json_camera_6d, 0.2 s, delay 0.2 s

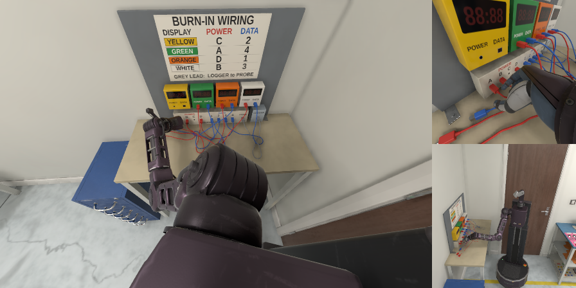R -215 -110 756, -31 3 95, 87 -39 30, 15, tips 12 20 104, 12 60 105, 5 36 62, -9 34 55, -18 33 50. Base. Head -78 52. Camera 609, 0 -61 -79
{"arm": {"position": [-0.215, -0.110, 0.756], "rotation": [-0.378, -0.921, -0.094, 0.872, -0.389, 0.296], "gripper": 0.015, "thumb": [0.012, 0.020, 0.104], "index": [0.012, 0.060, 0.105], "middle": [0.005, 0.036, 0.062], "ring": [-0.009, 0.034, 0.055], "little": [-0.018, 0.033, 0.050]}, "base": [0.000, 0.000, 0.000], "head": [-1.360, 0.909]}

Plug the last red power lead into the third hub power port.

{"arm": {"position": [-0.250, -0.103, 0.759], "rotation": [-0.558, -0.810, -0.182, 0.687, -0.574, 0.446], "gripper": 0.015, "thumb": [0.012, 0.020, 0.104], "index": [0.012, 0.060, 0.106], "middle": [0.005, 0.036, 0.062], "ring": [-0.009, 0.034, 0.055], "little": [-0.018, 0.033, 0.050]}, "base": [0.000, 0.000, 0.000], "head": [-1.360, 0.909]}
